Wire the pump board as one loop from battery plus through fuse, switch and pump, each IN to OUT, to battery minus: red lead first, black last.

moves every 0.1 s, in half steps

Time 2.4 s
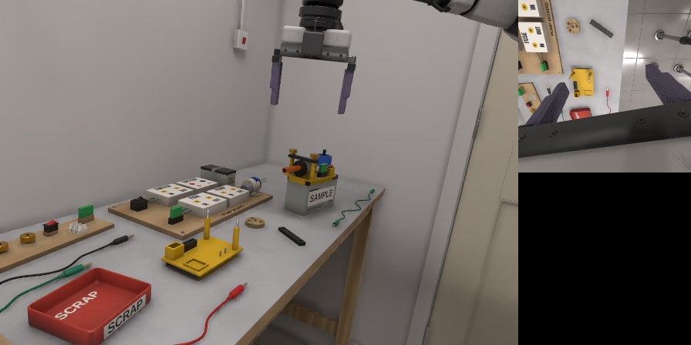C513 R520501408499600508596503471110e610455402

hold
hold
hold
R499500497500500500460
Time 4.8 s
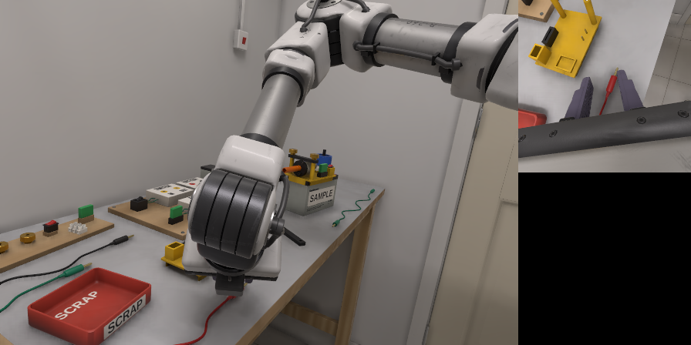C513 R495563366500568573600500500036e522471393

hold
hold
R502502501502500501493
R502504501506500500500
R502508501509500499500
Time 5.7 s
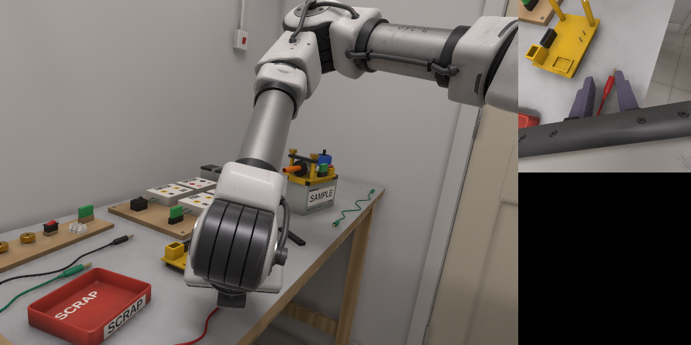C513 R495565367500561579600500500029e518475390

R502508501511500500500
R502510501
R500510500
R500510500
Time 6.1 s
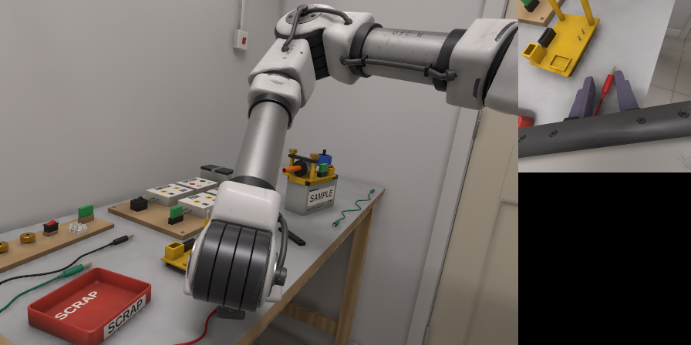C513 R496567367500558582600500500029e516477388

R500512500e499516502
R500512500e502520505
R500510500
R501510498
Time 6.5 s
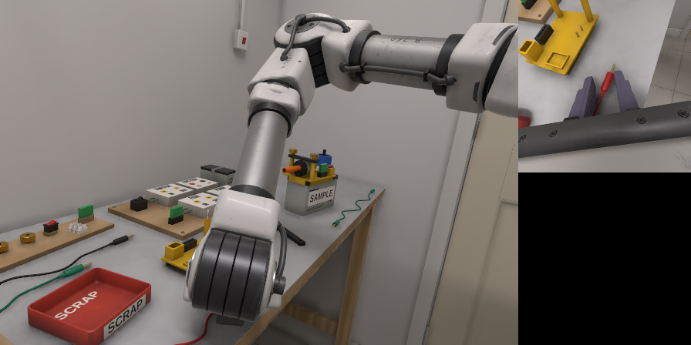C513 R496569367500558582600500500028e516480388

R500500500
hold
hold
hold
hold
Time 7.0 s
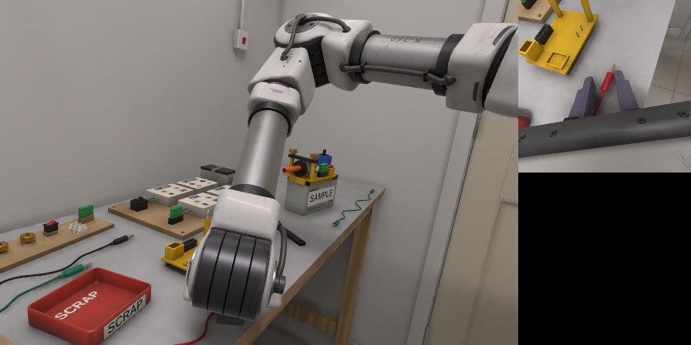C513 R496569367500558582600500500029e516480388

hold
hold
R502500501500500500471
hold
R500498500
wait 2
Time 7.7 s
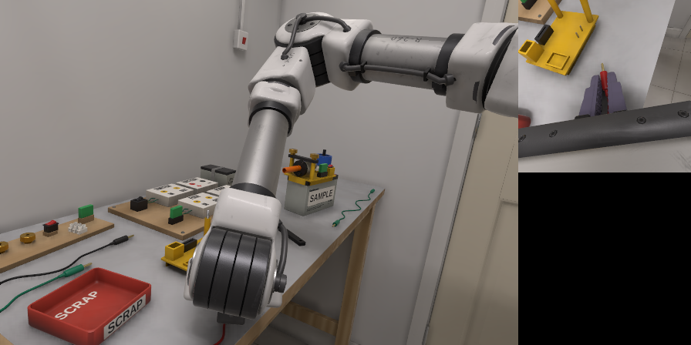C513 R496569367500558582600500500010e516480389

hold
hold
R500488500
R500472500
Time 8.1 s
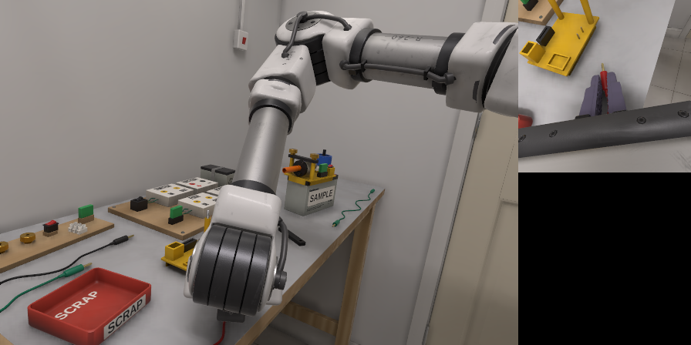C513 R496567367500558581600500500010e516479389

R500452500
R500440500
R502456501
hold
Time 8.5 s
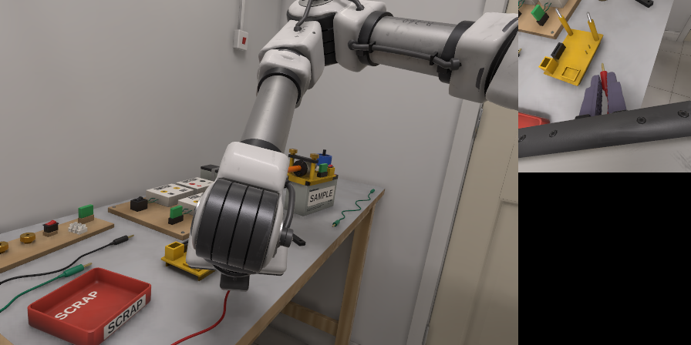C513 R496558367500558581600500500009e519472390

hold
hold
hold
R502482501495502502500
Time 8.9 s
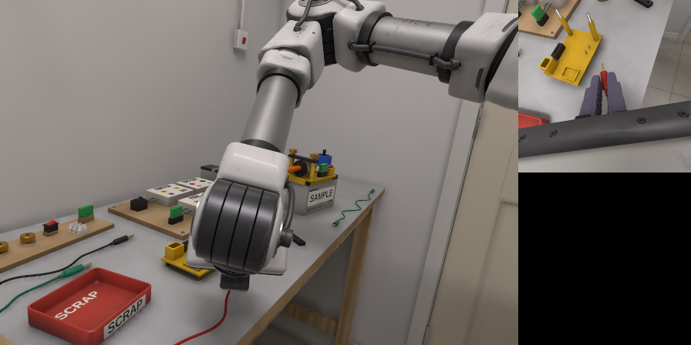C513 R496557367500558581600500500009e519472390

R505462504487506506500
R511436515475510510500
R522418527465514514500
R532414544459518517500
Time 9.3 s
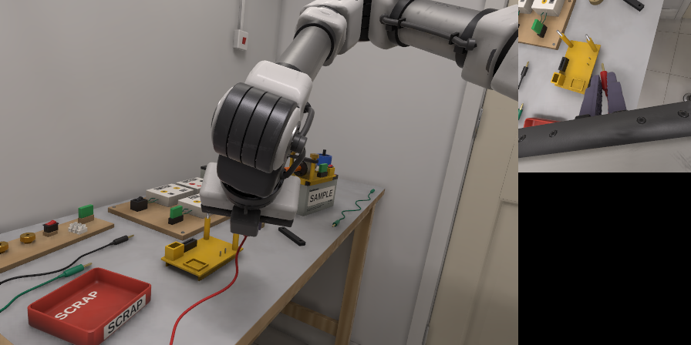C513 R499543371500573568599508491009e535460398

R542422559457518518500
R548438570458518516500e719500555
R552450577459518517500e719546543
R556456583459518519500e712560516
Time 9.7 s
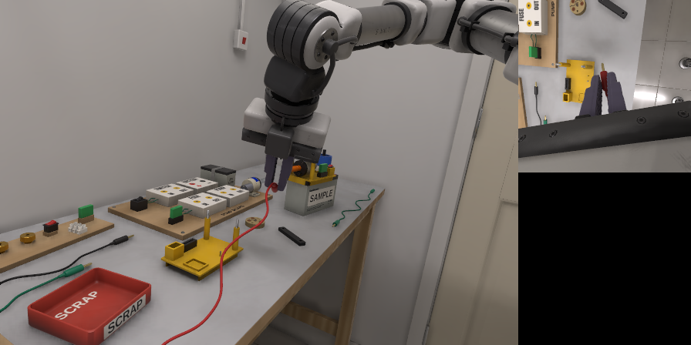C513 R509530385497590543596515475009e579458409

R558454588457520518500e699556490
R558450590455520517500e669554472
R554446589455520517500e636540462
R552440588455520517500e602534464
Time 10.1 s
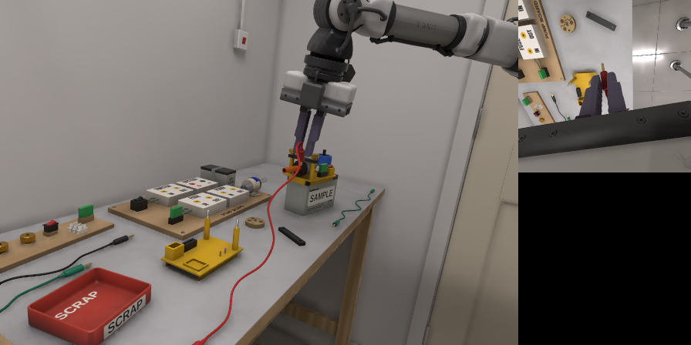C513 R520521402490598516590516459009e615468405

R551434586456520520500
R542436582456518520500
R528442577455518517500
R494466566455518517500
